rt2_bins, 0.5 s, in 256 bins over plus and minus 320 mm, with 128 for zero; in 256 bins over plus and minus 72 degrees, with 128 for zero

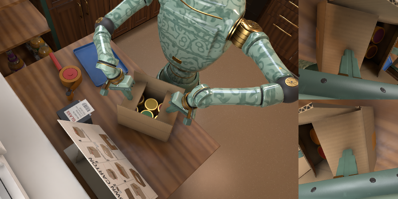R 528 -26 146, -13 45 -88, 25 -85 -47, 0. L 471 151 152, 13 -46 -88, 25 -84 48, 0. Base. Camera 966 305 1054, -46 -24 -86, -59 80 9

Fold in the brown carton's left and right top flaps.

0 127 130 113 130 129 128 255 129 126 113 126 127 128 254 128 128 128
